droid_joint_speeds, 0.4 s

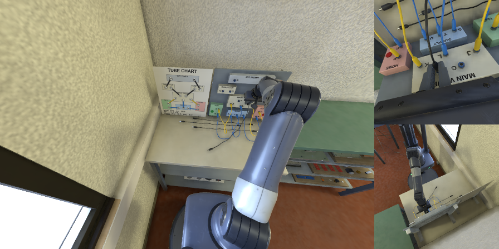R joints 17 49 57 12 46 -24, 715 -168 962, 49 0 -87, -1 100 0, 11. Torso joints 463. Camera 17 161 1486, 66 7 -75, 11 -99 0

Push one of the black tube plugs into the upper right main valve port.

[-0.01, 0.04, -0.07, -0.01, 0.03, 0.02, 1.00, 0.000]
